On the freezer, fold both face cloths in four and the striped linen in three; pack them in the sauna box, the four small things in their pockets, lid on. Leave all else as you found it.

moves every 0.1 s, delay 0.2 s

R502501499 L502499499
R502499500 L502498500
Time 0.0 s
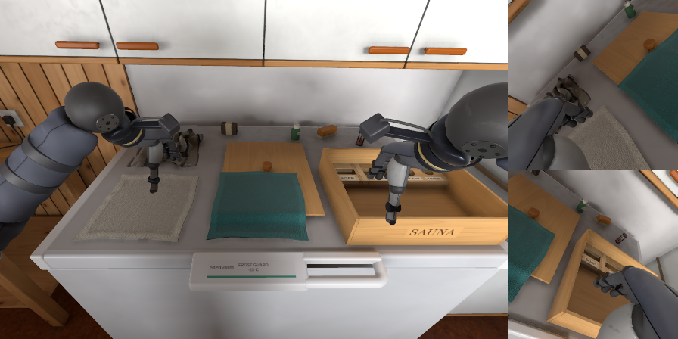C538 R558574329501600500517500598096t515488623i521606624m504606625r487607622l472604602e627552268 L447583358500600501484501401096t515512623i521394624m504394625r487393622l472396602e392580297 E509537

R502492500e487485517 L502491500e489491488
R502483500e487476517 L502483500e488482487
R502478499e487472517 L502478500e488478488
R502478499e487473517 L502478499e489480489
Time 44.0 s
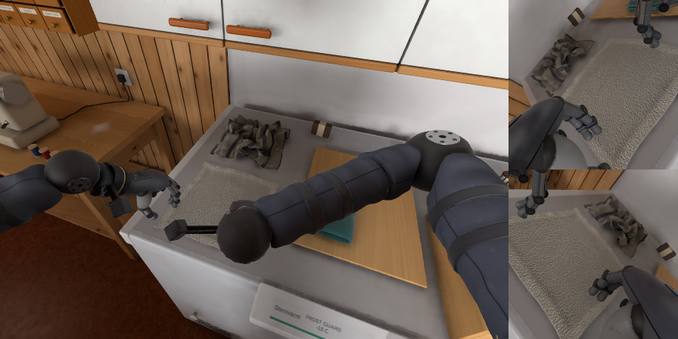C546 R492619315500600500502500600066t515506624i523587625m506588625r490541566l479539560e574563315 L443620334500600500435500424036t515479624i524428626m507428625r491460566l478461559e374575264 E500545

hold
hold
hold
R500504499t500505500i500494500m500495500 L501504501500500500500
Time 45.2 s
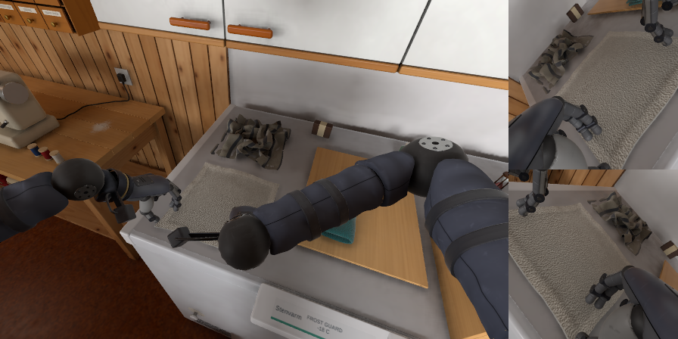C546 R492625315500600500502500600038t515521624i523573625m506574625r490540566l479539559e574566315 L443625335500600501435501424036t515479624i524428626m507428625r491460566l478461559e374576263 E500545

R503511501t500504500i500498500m500497500r500501500l500500499 L504510500
R503511501500501500500t499491502i501504501m500503502r500500501l500500501 L504510500
R502510501i501507501m500505502 L503510500
R501510501 L503511499
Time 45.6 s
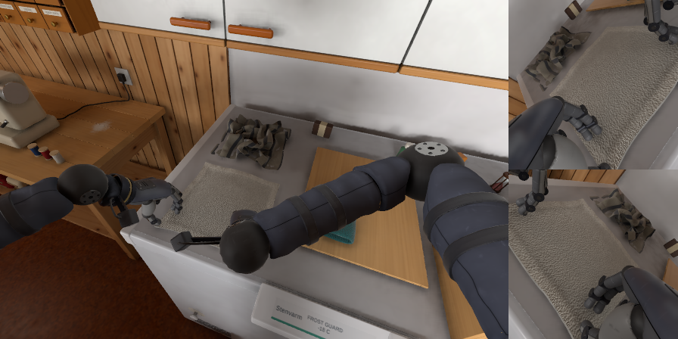C546 R492629316500600500502500600016t516535622i523565624m506567624r490540565l479539558e575568314 L443629336500600501435501424036t515479624i524428626m507428625r491460566l478461559e375578263 E500545

R501509501m500501500 L503510499
R502506501 L503506499
Re475499503
hold
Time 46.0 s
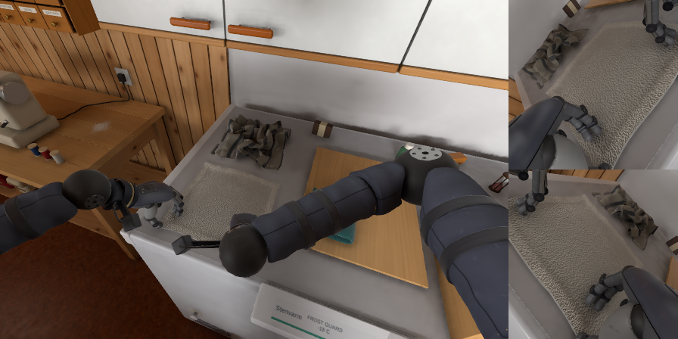C546 R492632316500600500503500600035t515522625i524572625m506572625r490540566l479539560e574570314 L443632336500600501434501424036t515479624i524428626m507428625r491460566l478461559e375579263 E500545

hold
Rt500505500i500497500m500496500 Lt500495500i500505500m500504500
Rt500506500i500496500m500495500 Li500506500m500505500
Rt500506500i500496500 Lt500495500i500507500m500505500
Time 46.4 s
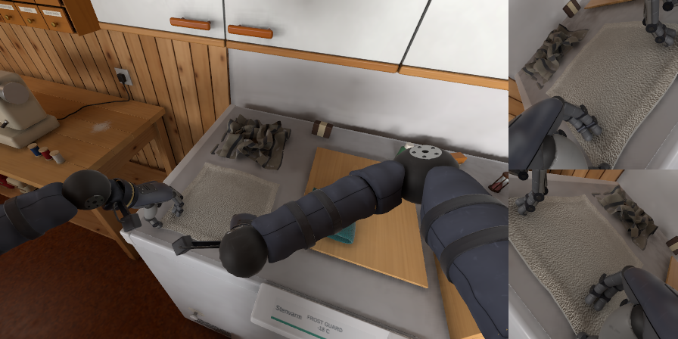C546 R492632316500600500503500600035t515522625i524572625m506572625r490540566l479539560e574570314 L443632336500600501434501424036t515479624i524428626m506428625r491460566l478461559e375579263 E500545

Rt500505500i500496500m500495500 Lt500495500i500507499m500505500
Rt500505500i500496500m500495500 Li500507499m500505500
Rt500505500i500496500m500495500 Lt500496500i499507500m500505500
Rt500505500i500496500m500495500 Lt500495500m500505500
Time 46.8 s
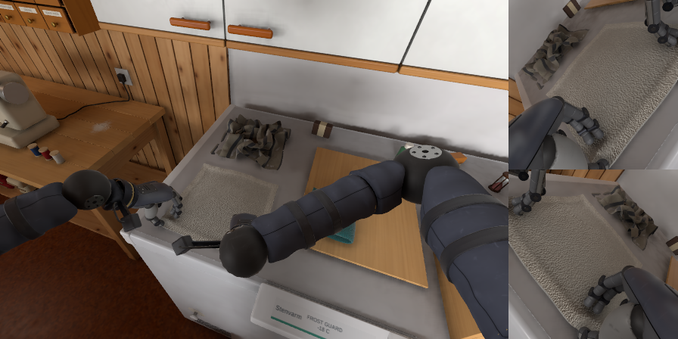C546 R492632316500600500503500600024t515528625i524568625m506567625r490540566l479539560e573570314 L443632336500600501434501424025t515474624i524434626m507434625r491460566l478461559e375579263 E500545

Rt500505500i500496500m500495500 Li499506500m500505500
Rt500505500i500495500m500495500 Lt500495500i500507499m500505500
Rt500505500i500495500m500495500 Lt500495500i500508499m500505500
Rt500506500i499495500m500494500 Lt500495500i500507499m500505500
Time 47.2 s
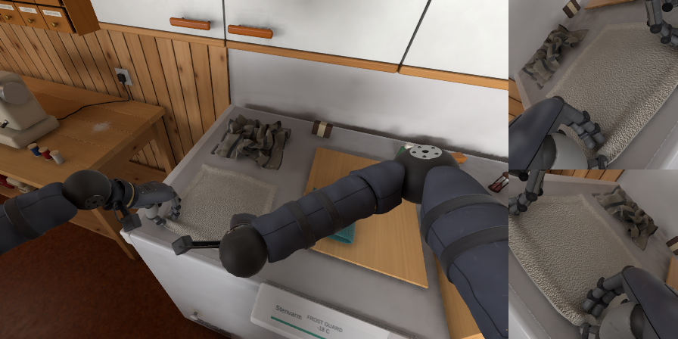C546 R492632316500600500503500600014t515534625i524563625m506562625r490540566l479539560e573570315 L443632336500600501434501425014t515469625i524440626m507439625r491460566l478461559e375579263 E500545

Rt500506500i499494500m500494500 Lt500494500i499507500m500505500
Rt500508499i500494499m500493499 Lt500494500i499507499m500506500
Rt500509499i500493500m500498499 L502505500t500493499i499507498m499506499
Rt500504498i500493499 Lt500497499m499507499
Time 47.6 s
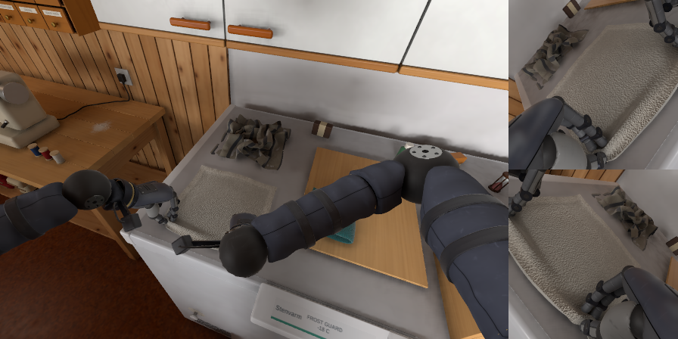C546 R492632316500600500503500600005t515538626i524558626m507557627r490540566l479539560e573569315 L443632336500600501434501425004t515464625i525447626m507445626r491460566l478461559e375579263 E500545

Ri499492498 Lt501487496i498507498m499506497
Rt501513495i498492497m499493497r500500499 Lt503470487i495514494m499513492r499500498l501499498
Rt503532487i495486494m498485493r500500498l500500498 Lt506456476i492521490m498519487r500500497
Rt506546475i493479489m498478488r500500497 Lt507452472i491524488m496522486r500500497l501500497
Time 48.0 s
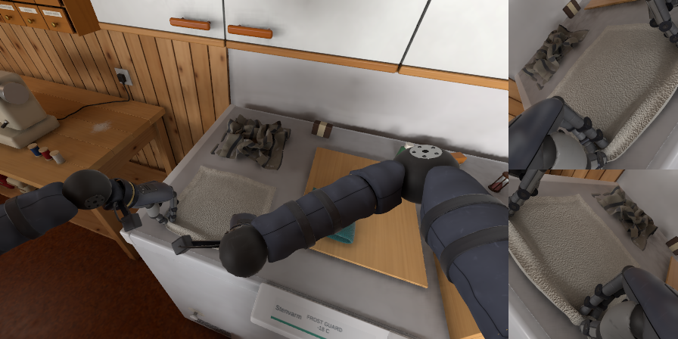C546 R492632316500600500503500600004t515537626i525554626m507558626r490540566l479539560e573569315 L443632336500600501434501425001t515465626i525449626m506448626r491460566l478461559e375579263 E500545

Rt507549470i493476487m498477486r500500497l501500497 Li491523488r500500497l501500497
Rr500500497 Lr500500497
Rt507548471i493477488r500500497l501501497 Lt506452471i491524487m498521486r500500497l500500498
R503503502r500500497 L502504500r500500497l500500498
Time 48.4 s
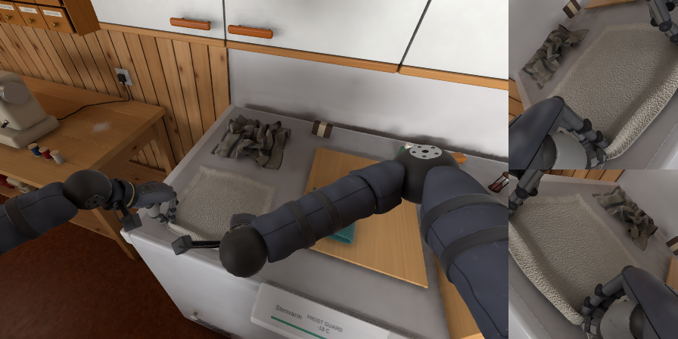C546 R492632316500600500503500600000t515540625i525553626m506556626r490540563l479539557e573569315 L443632336500600501434501424000t516462625i525449626m506450625r490460562l479461556e375579263 E500545

R504497503r500500497l500500498 L502498501m498519487l500500498
R504490504r500500497l500500498 L503491502r500499497l500499498
R504484504l500500498 L504484503
R504481503r499501498l500501498 L505480503l500499499
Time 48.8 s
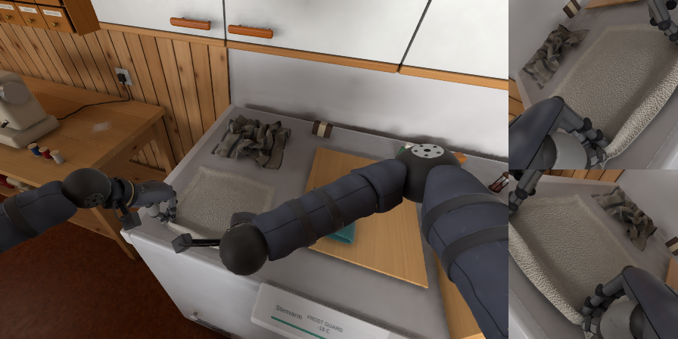C546 R492630316500600500503500600000t514540625i524554626m506556626r491540559l479540554e574569314 L443631336500600501434501424000t516461625i525448626m506452624r491460559l479460553e375579263 E500545

R504482503 L504482502r499499499l500499499
R504487503r500501499l500501499e476490504 L504487502
R503494502r500502499l500501499e474492504 L503494502r499499499l500499499
R502499502 Lr500498499
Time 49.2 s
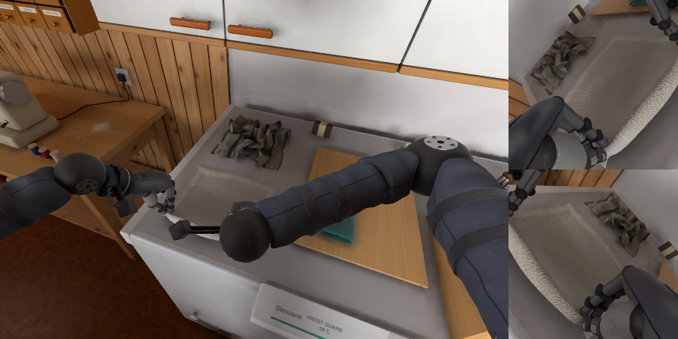C546 R492622317500600500503500600000t514540625i524554626m506556626r490540557l479541552e576565315 L444622337500600501435501424000t516461625i525448626m506452624r490459557l478459551e375577265 E500545

L502502499
Rr500501499
R502501500 L502500498
R500493495499500500500 L500493494498501501500
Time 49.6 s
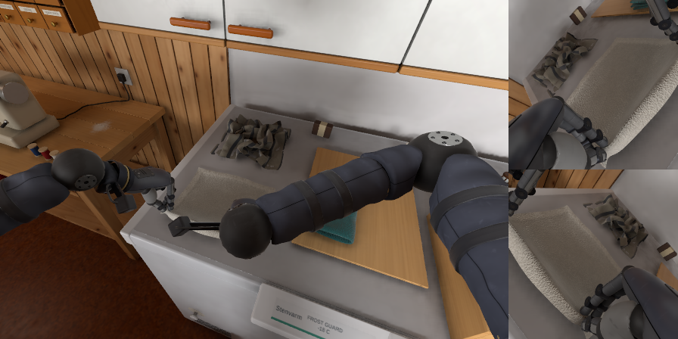C546 R493621318500600500503500600000t514540625i524554626m506556626r490542556l478542551e576563315 L444621337500600501434501424000t516461625i525448626m506452624r490457556l478458551e376576265 E500545

R498483488497500501500 L498483488497501501500
R495472480496500502500e466486505 L495472480496500502500
R493466477495499502500e462471506 L494466476494500502500
R497474486493499502500 L498473486492501503500
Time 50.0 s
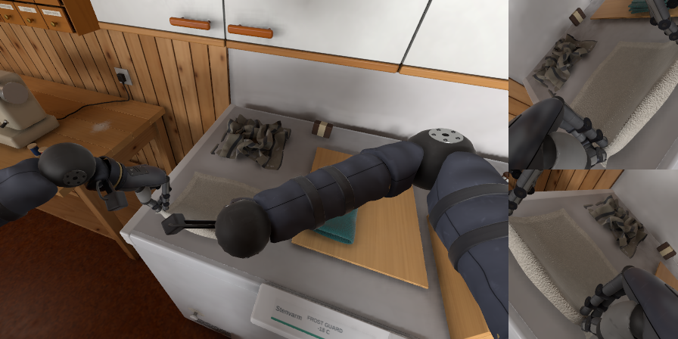C546 R491617315499600498503502600000t514540625i524554626m506556626r490543556l478542551e575562315 L443617334500600499434499425000t516461625i525448626m506452624r490457556l478458551e374574264 E500545

R503489502492500502500 L504488501492501503500
R511509523493500502500e495502501 L512508521492501503500
R517525538494500502500 L517524536493500502500
R519532542495500502500 L518531540495500502500
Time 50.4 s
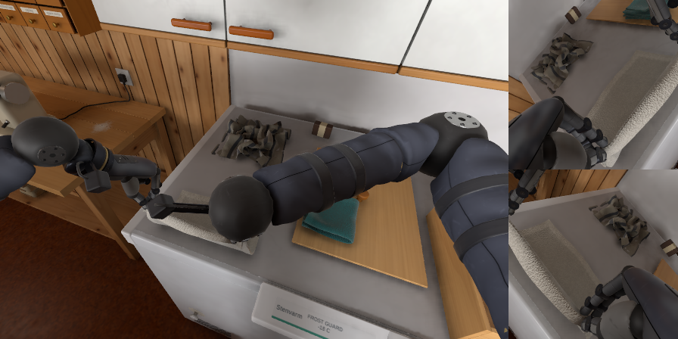C546 R490606310496599488502512599000t514540625i524553626m506556626r490543556l478542551e575555316 L441606330496599489435489425000t516461625i525448626m506453624r490457556l478458551e375570266 E500545

R517532539497500502500e497523499 L516531537497500502500
R514532531498500501500e489520501 L512530529498500501500
R511531524e484515503 L509530521
R508528518 L507527515e500508496
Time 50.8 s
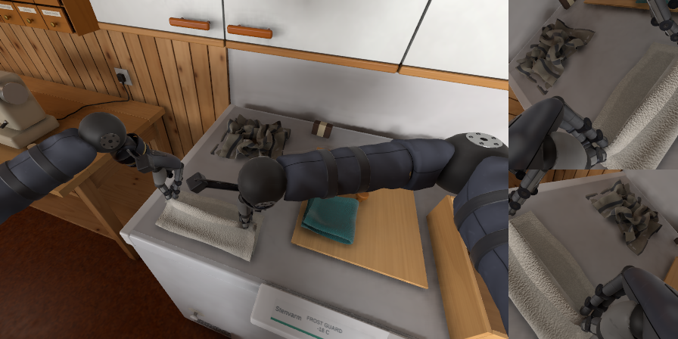C546 R495617324493598481501519598000t514540625i524553626m506556626r490543556l478542551e585562312 L447617344493598482435482426000t516461625i525448626m506453624r490457556l478458551e384578280 E500545

R506523512 L505521510e496503493
R505515506 L503512504
hold
hold
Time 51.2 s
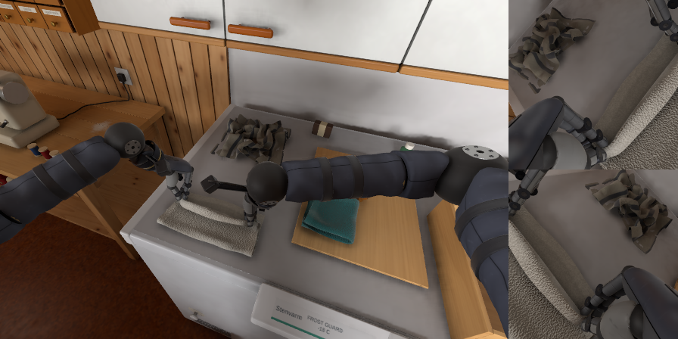C546 R498627331493598480501520598000t514540625i524553626m506556626r490543556l478542551e588567311 L449628351493598481435481426000t516461625i525448626m506453624r490457556l478458551e390582285 E500545

hold
Rt507547471i494477488m498478487 Lt506454472i491525487
Rt505531484i497488494m499489493r500499502l500499501 Lt503469484i495513494m499506494r500501502l500501501
Rt501498498i500512500m500510499r500499504l500499503 Lt500501497i500489500m501482501r500501503l501502505
Rt501473499i500527500m500522500r500498508l501497506 Lt499526500i501472500m501466502r500502508l500501506
